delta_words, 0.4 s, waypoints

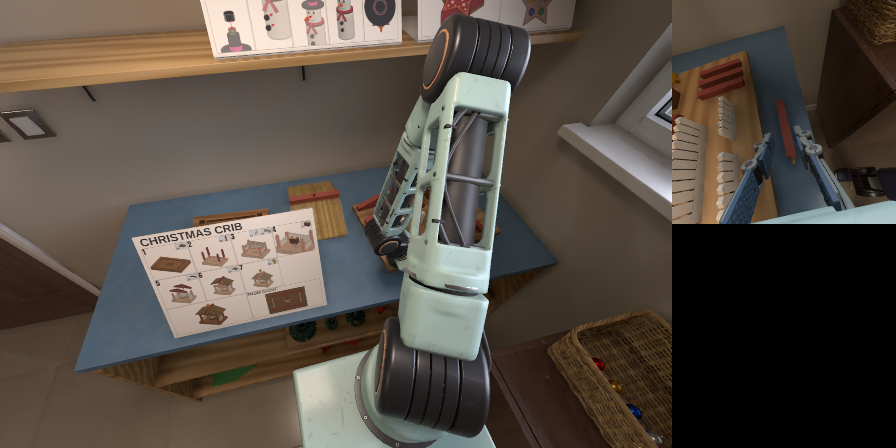R 269 699 405, 60 78 19, 29 1 -96, 34. Base. Head -14 51. Camera 769, 0 78 63, 100 0 0

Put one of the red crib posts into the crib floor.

R right 20 down 40 away 4 tipright 1 B500500500 E500499
